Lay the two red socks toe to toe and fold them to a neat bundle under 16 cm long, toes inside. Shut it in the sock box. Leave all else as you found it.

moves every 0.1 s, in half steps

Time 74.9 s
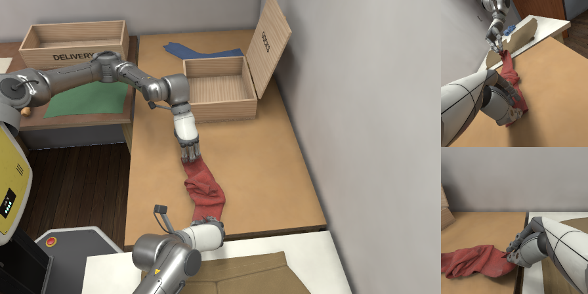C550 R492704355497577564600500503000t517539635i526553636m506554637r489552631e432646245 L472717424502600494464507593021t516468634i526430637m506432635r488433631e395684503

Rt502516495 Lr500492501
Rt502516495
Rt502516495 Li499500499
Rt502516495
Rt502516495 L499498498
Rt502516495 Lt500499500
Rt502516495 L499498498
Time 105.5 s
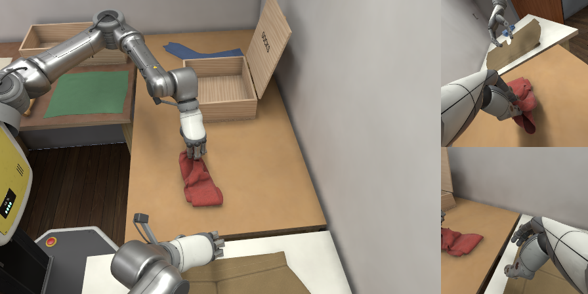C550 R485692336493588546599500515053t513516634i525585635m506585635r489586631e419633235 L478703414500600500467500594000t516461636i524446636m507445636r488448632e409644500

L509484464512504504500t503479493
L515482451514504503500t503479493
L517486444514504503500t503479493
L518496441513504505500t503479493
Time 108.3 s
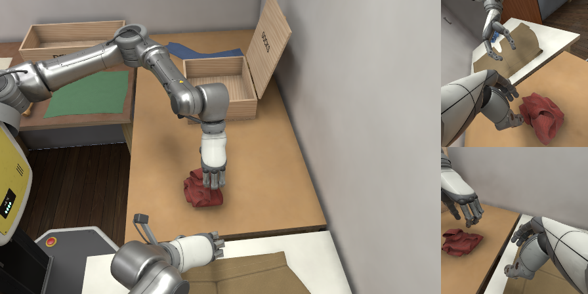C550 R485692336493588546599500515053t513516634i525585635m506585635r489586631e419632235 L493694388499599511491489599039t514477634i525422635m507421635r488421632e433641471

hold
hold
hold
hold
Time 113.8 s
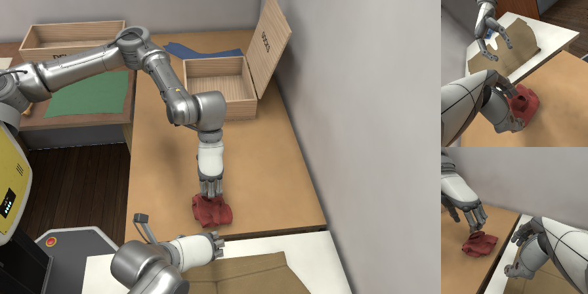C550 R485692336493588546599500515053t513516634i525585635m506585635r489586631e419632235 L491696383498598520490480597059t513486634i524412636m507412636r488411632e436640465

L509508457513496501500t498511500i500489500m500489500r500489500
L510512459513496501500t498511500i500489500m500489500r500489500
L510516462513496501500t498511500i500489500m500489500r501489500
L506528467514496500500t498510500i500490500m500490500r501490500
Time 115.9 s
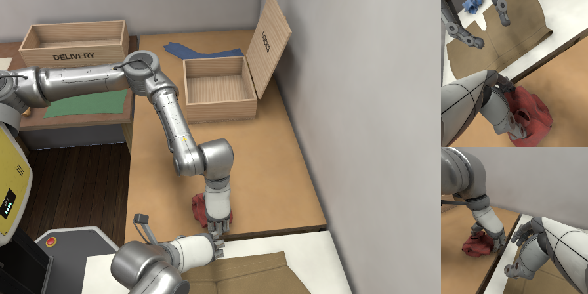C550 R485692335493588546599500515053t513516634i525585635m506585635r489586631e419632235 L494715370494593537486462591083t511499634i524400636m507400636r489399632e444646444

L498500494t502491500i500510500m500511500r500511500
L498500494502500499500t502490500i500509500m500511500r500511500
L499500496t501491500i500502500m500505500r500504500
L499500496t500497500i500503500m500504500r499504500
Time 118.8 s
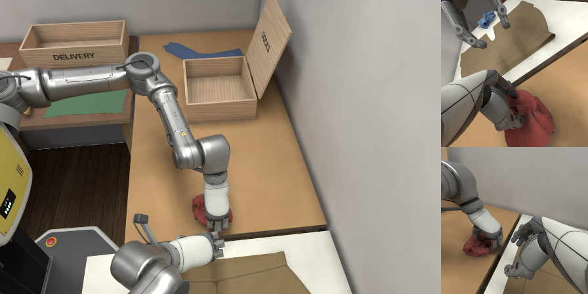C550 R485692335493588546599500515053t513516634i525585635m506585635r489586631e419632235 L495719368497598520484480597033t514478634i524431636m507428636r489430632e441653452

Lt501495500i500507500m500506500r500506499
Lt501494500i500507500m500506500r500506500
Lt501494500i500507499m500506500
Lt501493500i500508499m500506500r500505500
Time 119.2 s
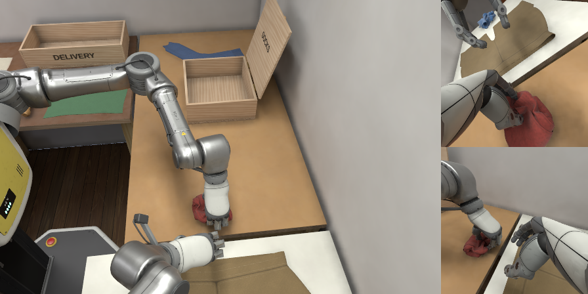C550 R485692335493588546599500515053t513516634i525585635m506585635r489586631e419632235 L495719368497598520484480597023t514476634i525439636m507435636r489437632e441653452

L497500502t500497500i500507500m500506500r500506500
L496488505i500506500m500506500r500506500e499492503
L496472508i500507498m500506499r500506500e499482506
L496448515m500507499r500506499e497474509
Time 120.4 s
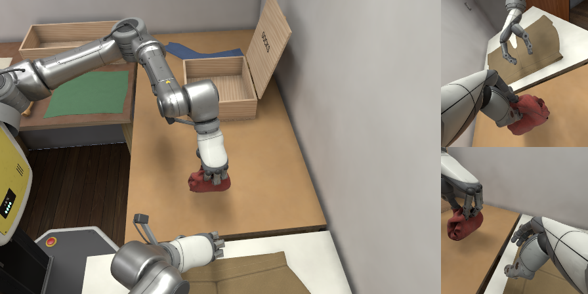C550 R485692336493588546599500515053t513516634i525585635m506585635r489586631e419632235 L492684382498599511464489593007t515469634i524448635m507445636r488448631e433634470

L493430529493476497500t503475492i497513494
L495442525493478497500t503476492
L495454521493484497500t503475492m498509496
L495474511496490498500t503475492
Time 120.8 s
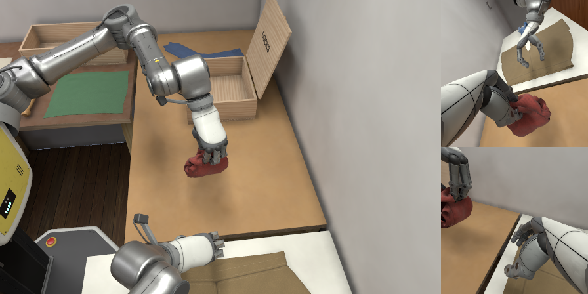C550 R485692336493588546599500515053t513516634i525585635m506585635r489586631e419632235 L491672386498600506450494586006t515468634i524448635m508445636r488448631e427628476

L498490504t503475492
L498498501t503475492
Lt503475492
Lt503475492
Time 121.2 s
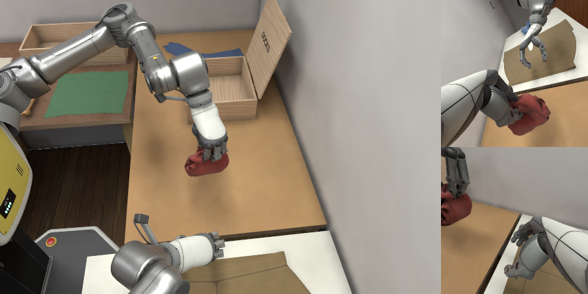C550 R486692335493588546599500515053t513516634i525585635m506585635r489586631e419632235 L492671387499600505448495585006t515468634i524447635m507445636r488448631e427627476

Lt503475492
Lt503475492
L497500502t503475492
Lt503475492
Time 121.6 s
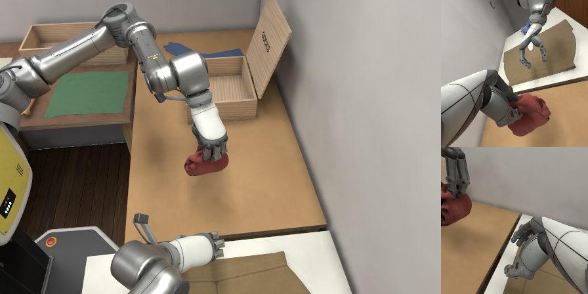C550 R485692336493588546599500515053t513516634i525585635m506585635r489586631e419632235 L491671387499600505448495585006t515468634i524447635m507445636r488448631e427627476

L497498502t503475492
Lt503475492
Lt503475492
Lt503475492
Lt503475492
Lt503475492m499510495
Lt503475492
L498498504t503475492
L498498521500492500500t503475492
L499496544500484500500t503475492
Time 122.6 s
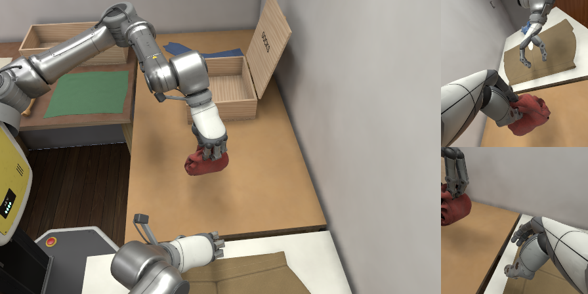C550 R486692335493588546599500515053t513516634i525585635m506585635r489586631e419632235 L491671389499600505447495584006t515468634i524447635m506445636r488448631e426627478

L500494570500476500500t503475492
L500494592499472498500t503475492e456496552
L502492605499470498500t503475492e450492554
L501492611499468498500t503475492e447496554
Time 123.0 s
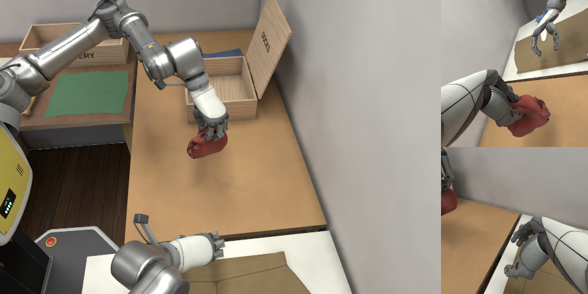C550 R485692336493588546599500515053t513516634i525585635m506585635r489586631e419632235 L492670407498600504431496573006t515468634i524447635m506445636r488448631e417626488

L501492611499464498500t503475492e446496549
L501494611500462500500t503475492
L504492611500462500500t503475492
L504492611499460498500t503475492
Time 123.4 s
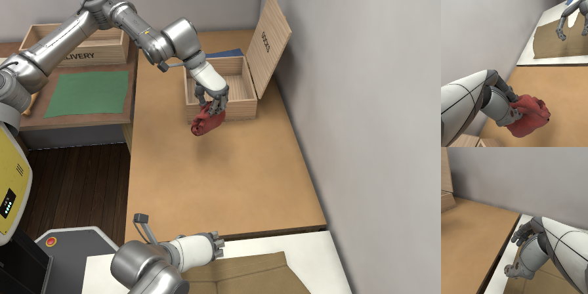C550 R485692336493588546599500515053t513516634i525585635m506585635r489586631e419632235 L493669430498600503414497551006t516468634i524447635m506445637r488448631e405625499

L501492611499460498500t503475492
L501492611501460497500t503475492
L503492610502462499500t503475492e459492521
L503492610500462500500t503475492
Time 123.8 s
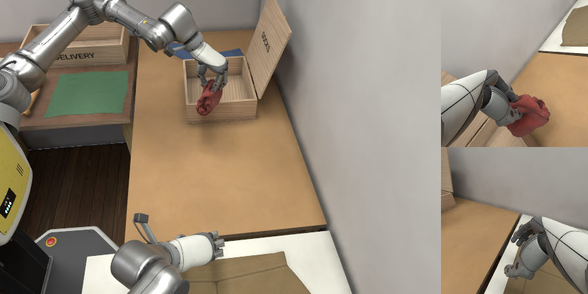C550 R485692336493588546599500515053t513516634i525585635m506585635r489586631e419632235 L494668454498600501403498525006t516468634i524447635m506445637r488448631e394625506

L501492611499464498500t503475492
L501494611501466497500t503475492
L503492610502470499500t503475492
L503496610502474499500t503475492
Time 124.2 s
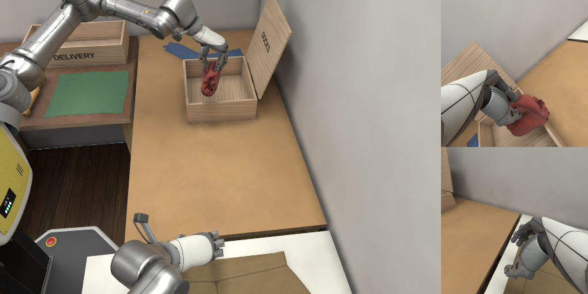C550 R485692336493588546599500515053t513516634i525585635m506585635r489586631e419632235 L495666478499600500400499500006t516468635i524447635m506445637r488448631e387625509

L500512605502480499500t503475492
L497532597502486499500t503475492e482510510
L494560575502492499500t503475492
L490582548t503475492
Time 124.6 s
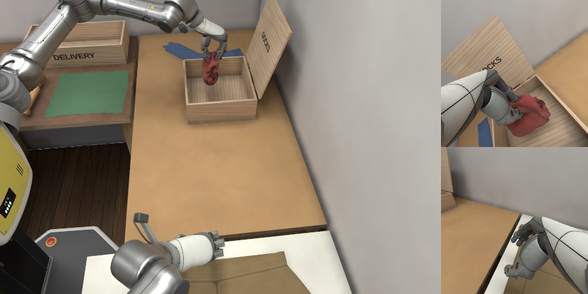C550 R485692336493588546599500515053t513516634i525585635m506585635r489586631e419632235 L495673498499600500401499489006t516467635i524447635m506445637r488448631e382628512

L489592522t503475492
L489584505t503475492
L491570497t503475492
L493558497t503475492
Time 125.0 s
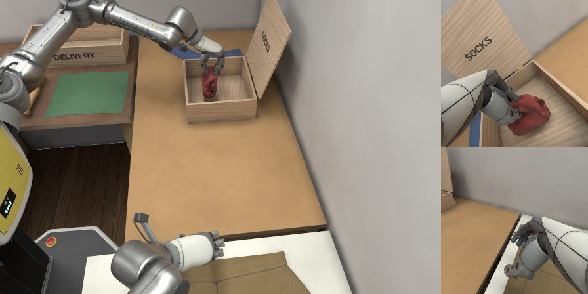C550 R485692336493588546599500515053t513516634i525585635m506585635r489586631e419632235 L493692501499600500401499489006t516467635i524447635m506445637r488448631e380634514

L502552499t503475492
L512552499t503475492e521518495
L526544502t503475492
L538530503t503475492
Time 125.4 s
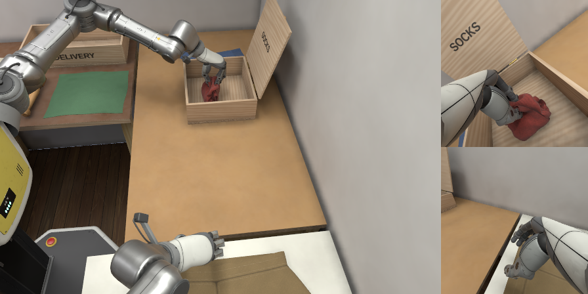C550 R485692336493588546599500515053t513516634i525585635m506585635r489586631e419632235 L496703502499600500401499489006t516467635i524447635m506445637r488448631e384637513

L546528503t503475492
L545528505t503475492
L539528504t503475492
L534528503t503475492
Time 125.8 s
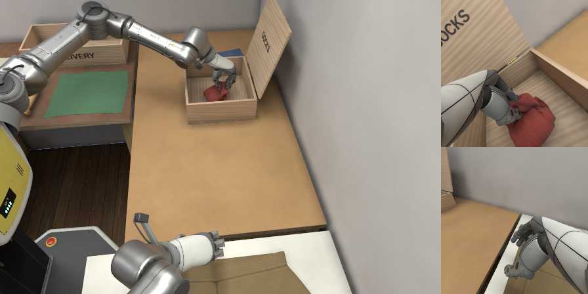C550 R485692336493588546599500515053t513516634i525585635m506585635r489586631e419632235 L506709503499600500401499489005t516467635i524447635m506445637r488448631e393643510

L526524502t503475492
L516518501t503476492
L507508500t502482494i499507497m500504497r500495501
L500500500t500496498i501491501m501490499r500484501
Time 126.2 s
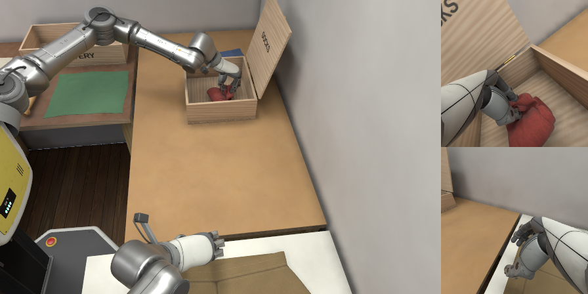C550 R485692336493588546599500515053t513516634i525585635m506585635r489586631e419632235 L510714503499600500401499489006t516467635i524447635m506445637r488447632e397646508

Lt499506499i501479500m500485499r500481500
Lt498509500i500480501m500482499r500481499
Lt498511500i499482498m500485499r500488499
Lt499508500i499493499m500492499
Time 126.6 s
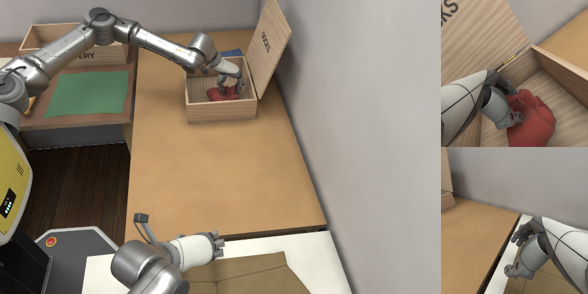C550 R485692336493588546599500515053t513516634i525585635m506585635r489586631e419632235 L510714503500600500401500489033t515474634i525425636m507425635r488425631e397646508

Lt499506500i500499499m500498500
hold
Lt500495500i500499500r500502500
L499496496t501487499i500502500m500501500r500503500
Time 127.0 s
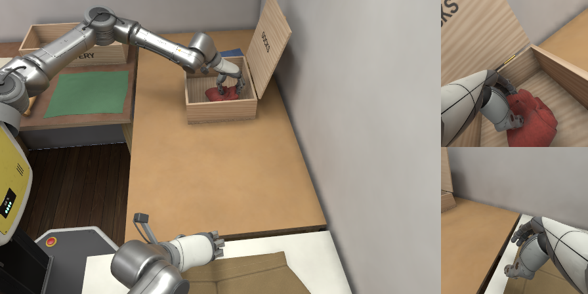C550 R485692336493588546599500515053t513516634i525585635m506585635r489586631e419632235 L510714503500600500401500488039t514478634i525423635m507423635r488423631e397646508

Lt502480497i499506499m500503499
Lt501482496i499509499m500504499r500502500
Lt500491498i500505499m500504499r500503500
Lt499500500r500504500
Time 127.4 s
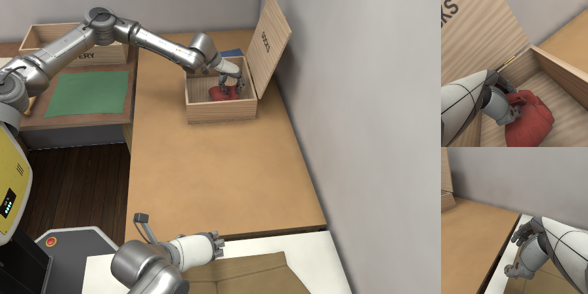C550 R485692336493588546599500515053t513516634i525585635m506585635r489586631e419632235 L510713503500600500401500488014t517458631i524430634m507427634r488427631e397646508

Lt498505502i501499500r500504500
Lt498505502i500498501m500501501
Lt499505502i500498501m500500501r500502500
hold
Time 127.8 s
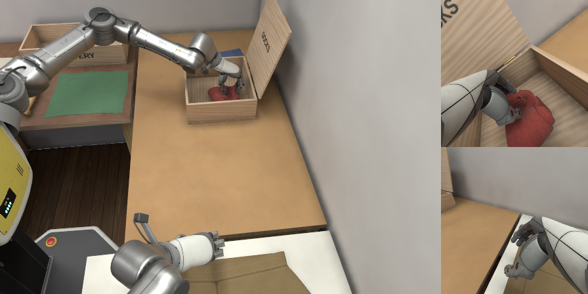C550 R485692336493588546599500515053t513516634i525585635m506585635r489586631e419632235 L510713503500600500401500488020t516464633i525428635m507428635r488431631e398646508

L497486499t499504500i500498500m500499500r500499500
L494470499t498508500i500496500m500496500r500494500
L494446499t498511500i500494500m500494500r500490500
L493428497t498510501
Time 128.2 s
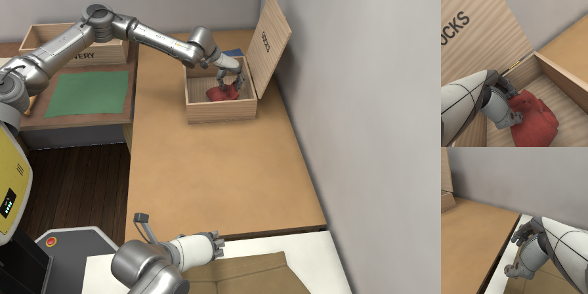C550 R485692336493588546599500515053t513516634i525585635m506585635r489586631e419632235 L510706503500600500401500488035t515474634i525423635m507423635r488424631e396643508

L494408495501500497500e496460498
L497394495500500493500e492456498
L500386493500500490500
L503388491501500487500i500499500m500499500r500499500
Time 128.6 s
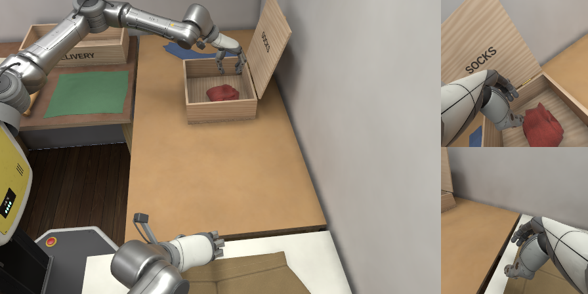C550 R485692336493588546599500515053t513516634i525585635m506585635r489586631e419632235 L510684502506600501401506488040t514478634i525422635m507422635r488421631e393635509

L511386485501500484500t499503499i500496500m500496500r500496500
L516388481501500484500t499507499i500492500m500492500r500492500
L521388481501500484500t498510500i500490500m500490500r500490500e514470485
L521390481501500484500t498511500i500489500m500489500r500489500e517468483
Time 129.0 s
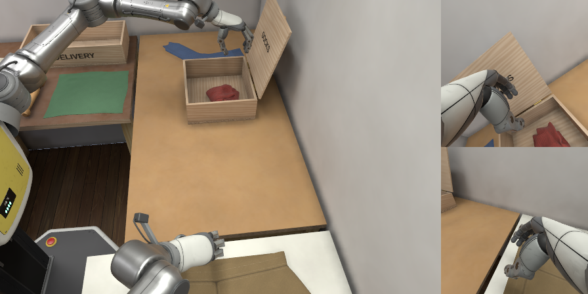C550 R485692336493588546599500515053t513516634i525585635m506585635r489586631e419632235 L514660499517599502402517488058t513486634i525412635m507412635r488412631e393628507

L521390481503500483500t498511500i500489500m500489500r500489500
L522390480503500483500
L526392482501500484500
L532394483501500484500
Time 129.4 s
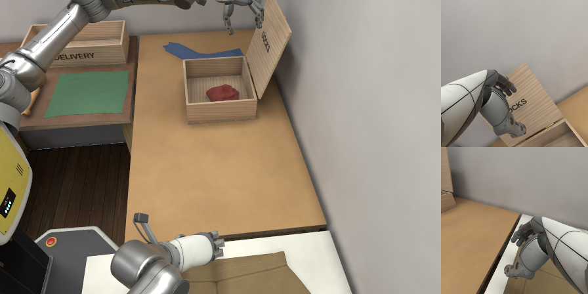C550 R485692336493588546599500515053t513516634i525585635m506585635r489586631e419632235 L521637495528596503405528489075t511495634i525403635m507403635r488403631e397623503

L547412487503500483500
L565430492503500483500e561484451
L572458499503500483500e564492448
L572480502503498483500
